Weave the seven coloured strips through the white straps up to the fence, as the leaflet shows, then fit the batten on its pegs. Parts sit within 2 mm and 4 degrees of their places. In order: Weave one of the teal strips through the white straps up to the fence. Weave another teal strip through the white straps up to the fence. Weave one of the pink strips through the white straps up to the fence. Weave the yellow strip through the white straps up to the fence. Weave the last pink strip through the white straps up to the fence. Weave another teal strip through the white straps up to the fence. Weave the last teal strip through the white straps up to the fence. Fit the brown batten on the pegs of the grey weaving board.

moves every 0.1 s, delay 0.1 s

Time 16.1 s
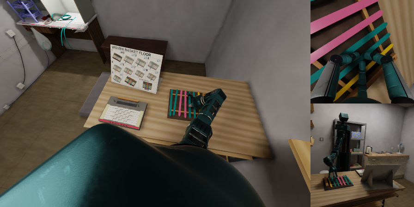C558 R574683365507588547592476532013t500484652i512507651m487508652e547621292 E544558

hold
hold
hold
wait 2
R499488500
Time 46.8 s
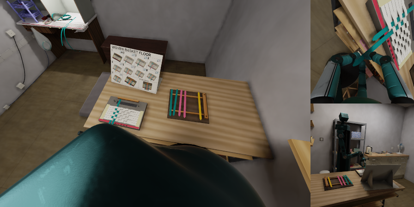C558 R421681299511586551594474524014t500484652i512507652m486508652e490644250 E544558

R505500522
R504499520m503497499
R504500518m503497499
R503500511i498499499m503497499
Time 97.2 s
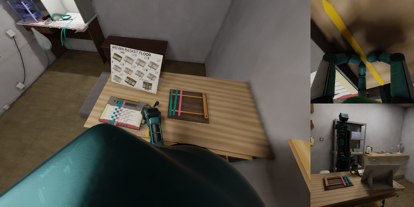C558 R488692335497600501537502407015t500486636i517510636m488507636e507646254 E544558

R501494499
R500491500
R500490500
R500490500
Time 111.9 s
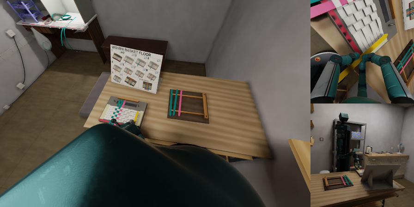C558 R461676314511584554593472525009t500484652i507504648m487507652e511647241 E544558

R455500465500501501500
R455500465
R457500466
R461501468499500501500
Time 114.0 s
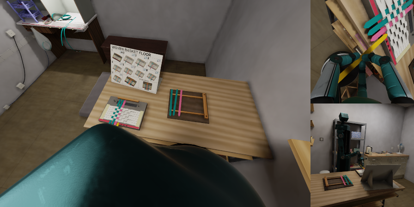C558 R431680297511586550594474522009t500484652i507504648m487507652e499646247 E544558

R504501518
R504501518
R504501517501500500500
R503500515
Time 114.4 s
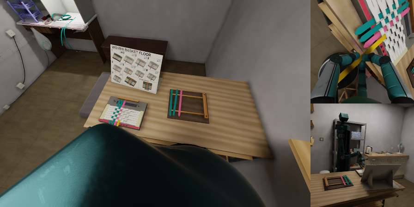C558 R433680305512585551594474522009t500484652i507504648m487507652e498646249 E544558

R502500509
hold
hold
hold
Rt500503499m503498499
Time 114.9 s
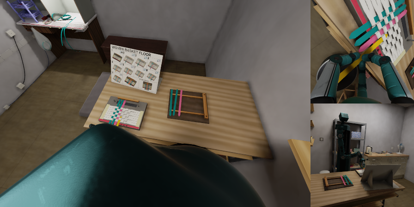C558 R433681308511585552594474522009t500484652i507504648m487507652e497646250 E544558

Rt500501500m501500500
Rt500499500i501501500m499500500
Rt500498499i502501500m499501499
Rt500498499i503502500m498501499
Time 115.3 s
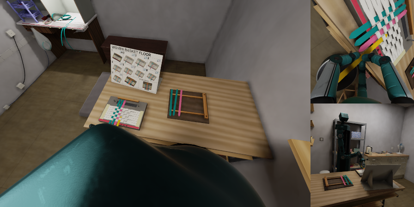C558 R433681308511585552594474522011t500483652i507504648m486508653e498646250 E544558

Rt500497500m498501500
Rt500496500i503502500m497502500
Ri507504502m497502500
Rt500498500i508504503m497502500
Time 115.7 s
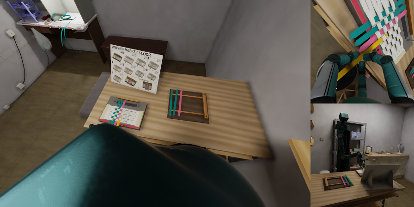C558 R433681308512585552594474522017t500480652i510506648m484509652e498646250 E544558

Rt500499501i507504503
R499500495m499501501
R497501487i503502502
R495501476i502501501
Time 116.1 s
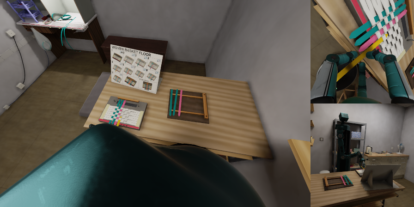C558 R433681307512585552594474522027t500477652i518510651m481511652e498646250 E544558

R492502466
R491502461500499500500t500502499i498499499m503498499
R492502461499499500500t500505498i494496497m507496497
R494502468t500501500i499500500m501499500
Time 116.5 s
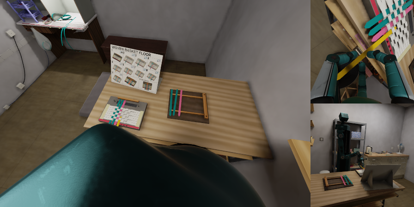C558 R430681294511585552594474522027t500478652i519511652m481511653e500646246 E544558

R495502478499499500500t500502500i497498499m503498499
R497501487t500499501i501501501m498501501
R498500494t500501500i499499500m502499500
R499500498499500500500t500504498i495497498m506497497
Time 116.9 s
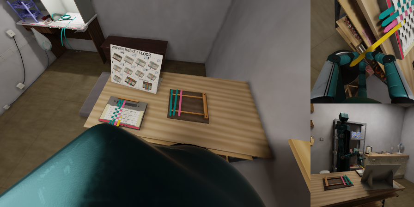C558 R428682284511585551594474524020t500480652i516509651m485509651e500646245 E544558

Rt500501500i500500501m501500500
Rt500499501i502501501m497502501
R500500500
Ri502501501
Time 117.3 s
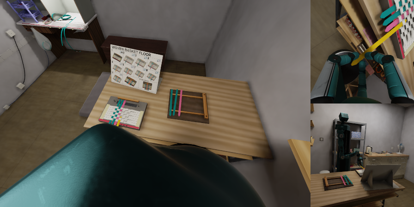C558 R428682283511586551594474524018t500481652i515509652m486508651e500646245 E544558

hold
hold
R500502499
R499503499500501500500t500502500i498499500m501499501
R499503499t500505500i496498500m503498501
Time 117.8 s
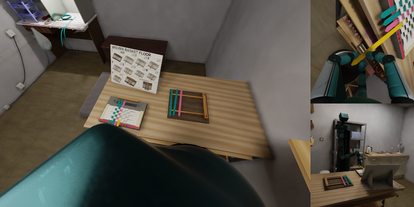C558 R428682283511586551594474524022t500481652i517510652m483510652e500646245 E544558

Ri496498500m504498500
Rt500502499i497498498m503498498
Rm503498498
Rt500503499i497498499m504498498
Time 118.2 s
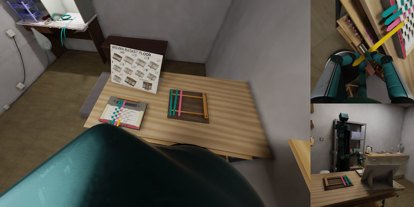C558 R428683283511586551594474523015t500484652i513508652m485508653e500646245 E544558

R500499500i498499500m503498499
R501495502
R502492505500499500500
R504494512
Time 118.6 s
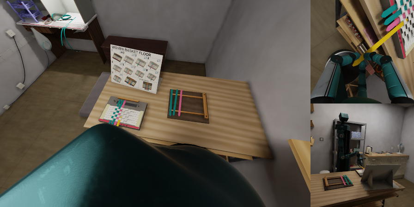C558 R428682283511586551594474523013t500484652i511506651m485508652e500646245 E544558

R505497519
R505499523
R505500523
R505500523
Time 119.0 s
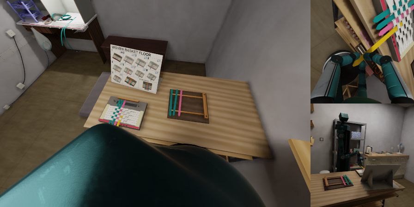C558 R430681290511586551594474524013t500485652i510506651m486508652e500646246 E544558

R505500523
R505500523
R506500523
R505500522
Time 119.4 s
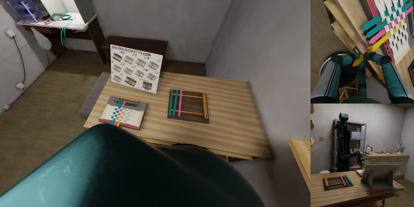C558 R432681300511586551594474524013t500485652i510506651m486508652e499646248 E544558

R504499518
R502499511
R501500503
hold
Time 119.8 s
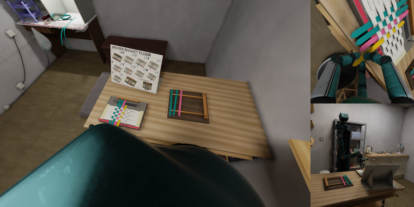C558 R433680307511586551594474524013t500485652i510506651m485508652e497646250 E544558

hold
hold
Rt500502499m502499499
Rt500501500m501500500
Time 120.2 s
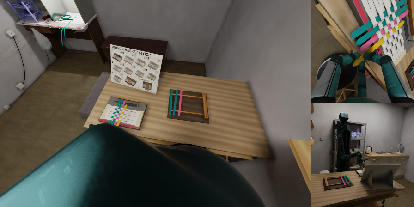C558 R433681307511585551594474524013t500485652i510506651m485508652e497646250 E544558

Rt500499500m499500500
Rt500498500i501501500m499501500
Rt500498500i502501500m498501500
Rt500497500i503502500m498501500
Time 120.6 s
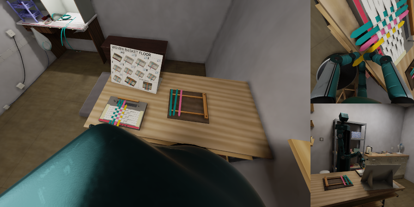C558 R433681307511585551594474524015t500483653i511506651m484509653e497646250 E544558

Rt500495500i506504501m496503500
Ri506504501m497502500
Ri505503501
Ri503502501
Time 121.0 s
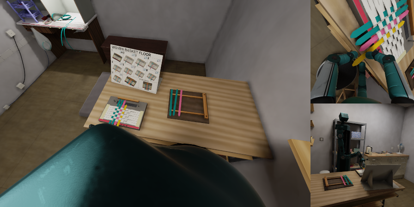C558 R433681307511586551594474524026t500478653i517510652m481511653e497646250 E544558

R500500499
R498500490
R495500480m501500500
R493499471
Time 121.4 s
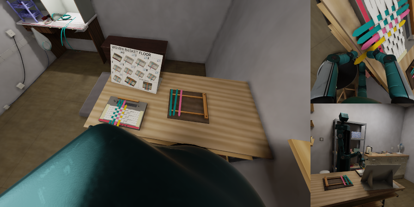C558 R433681305511586551594474524028t500478653i519511653m480511653e498646249 E544558

R493500467499500500500t500503500i497499500m503498500
R495506476t500505500i496497500m505497500
R498512491t500505500i495497500m505497500
R501511505t500505500i495497500m505497500
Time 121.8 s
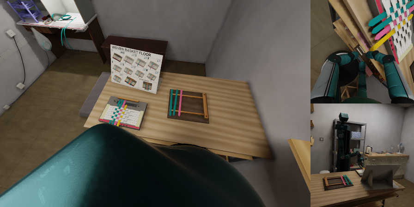C558 R430682294511586550594474524021t500481653i516509653m484509653e499646247 E544558

R503505513t500501499i499499499m502499499
R503501516t500503499i497498498m504498498
R503500515t500502500i498499500m502499500
R503500513t500501499i498499499m502499499
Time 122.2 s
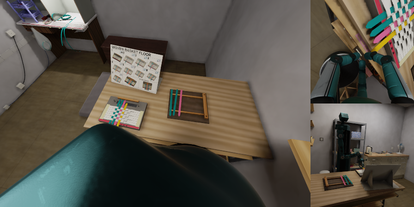C558 R431684299511586550594474524012t500485652i512507651m488507652e499646247 E544558

R503499511t500501499m502499499
R502499510t500501500i498499499m502499499
R502500508
R501500505
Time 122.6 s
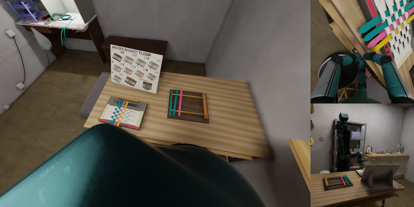C558 R432684304511586550594474524008t500487652i510506651m490506651e499646249 E544558

hold
Rt500500501i501501502m498501502
Rt500501500i500500501m501500500
R500499500
R501491496i501501501m499500500
R503481494t500499501i502501501m498501501
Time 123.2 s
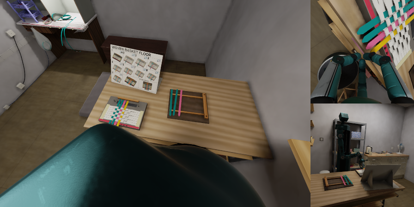C558 R433684304511586550594474524007t500487652i510506652m490506652e498646249 E544558

R519482502
R536489514t500498500i502501500m498501500
R548496522m498501500
R550497525
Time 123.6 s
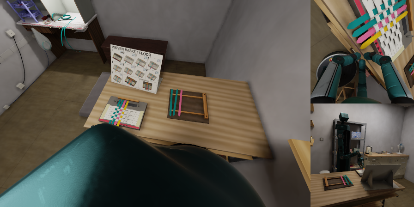C558 R440678306511586550594474524010t500486653i512507653m489507652e502646248 E544558

R550498526t500499500i501501500m498501500
R549498525t500498500i502501500m498501500
R549498525
R549498525t500498500i502501500m498501500
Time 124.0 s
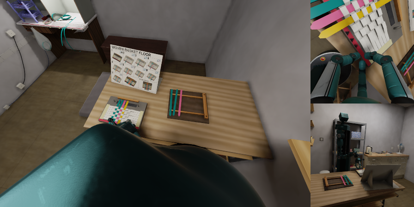C558 R461677316510586550594475525014t500485652i513508652m487508652e509647244 E544558

R550498525500500499500
R550498525t500498500i502501500m498501500
R550498525500500500500
R550498525t500498500i502501500
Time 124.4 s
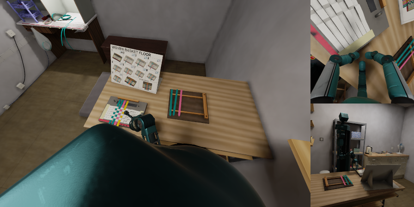C558 R482676327510586550593475525018t500482652i515509652m485509652e509647244 E544558

R550498526500500499500
R550498526m499501500
R549498525
R549497525
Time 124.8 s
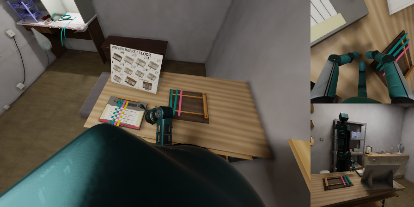C558 R503675338509586550593475526022t500481652i517510652m484509652e510646253 E544558

R550497525500500500500
R550497525
R550498524
R549498525499500499500
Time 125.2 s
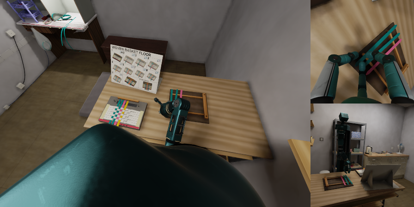C558 R524674349509586550593475526022t500481652i517510652m483510652e517643266 E544558

R547499524
R543500524500500499500
R529504520
R514507515
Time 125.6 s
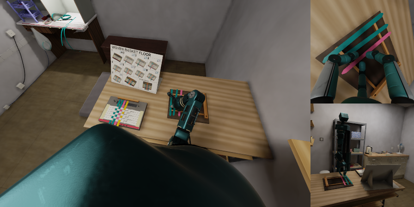C558 R543674359509587549593475527022t500481652i517510652m483510652e527637278 E544558

R504507509
R501504505
hold
hold
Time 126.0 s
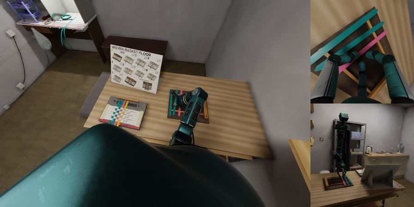C558 R547676364509587549593475526022t500481652i517510652m483510652e529635282 E544558

hold
hold
R500500500
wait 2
R501504507
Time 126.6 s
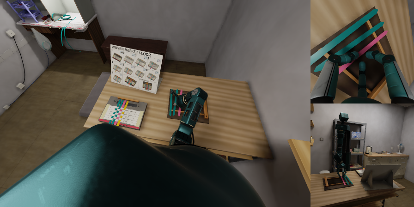C558 R547677364510586549593475526022t500481652i517510652m483510652e529635282 E544558

R502509514
R502512515
R502511512
R502509508
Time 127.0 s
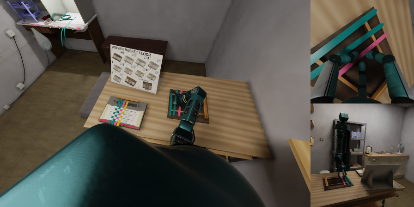C558 R548681369509587549593475526022t500481652i517510652m483510652e530632286 E544558

R501507505
R501505502
hold
hold
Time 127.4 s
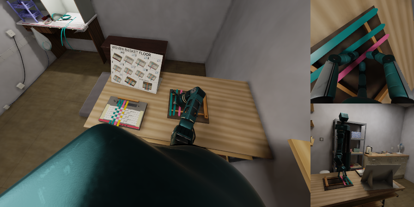C558 R548683371510586549593475526022t500481652i517510652m483510652e531631288 E544558

Rt500502500i498499500m502499500
Rt500505500i496498500m504498500
Ri496498500
Rt500501499i498499499m501499499
Rt500503498i495497497m505497497
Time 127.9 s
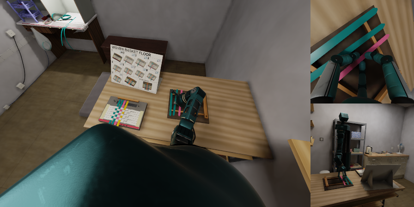C558 R548683371510586549593475526016t500484653i514508652m485509653e531631288 E544558

Rt500506497i493496496m508495496
hold
hold
hold
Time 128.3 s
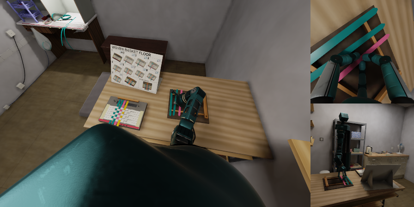C558 R548683371510586549593475526010t500485652i507504649m486508652e531631288 E544558

hold
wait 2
R498488499
R495478497
R482480487
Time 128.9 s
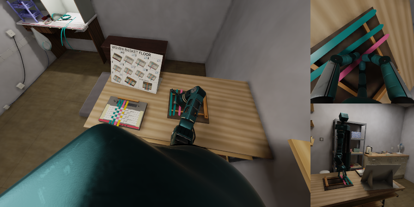C558 R548680371510586549593475526009t500485652i507504648m486508652e531631287 E544558

R467489476
R457496470
R455499468
R455501468
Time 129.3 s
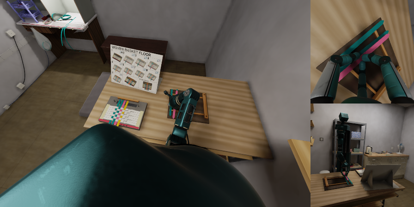C558 R534675361510586549593474526009t500485652i507504648m486508652e524637279 E544558

R455501468499500501500
R455501468
R456500468
R456500468
